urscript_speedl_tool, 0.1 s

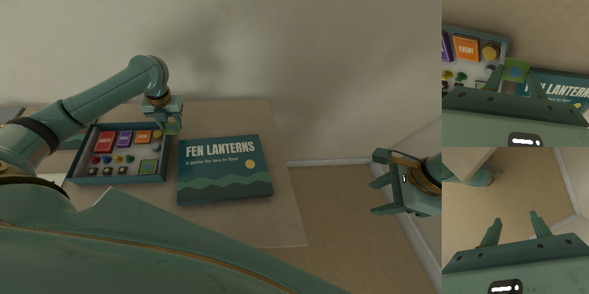R 390 432 122, 1 100 1, 36 -1 93, 60. L -173 471 380, 1 100 0, 100 -1 1, 49. Base. Camera 564, 0 85 53, 100 0 0

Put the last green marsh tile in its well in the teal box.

speedl(in_tool([0.000, 0.000, 0.000, 0.00, 0.00, 0.00]), a=5) # right
rq_move(117) # right
speedl(in_tool([-0.219, -0.148, -0.008, -0.03, 0.02, -0.07]), a=5) # left
rq_move(165) # left
set_base([0.000, 0.000, 0.00])
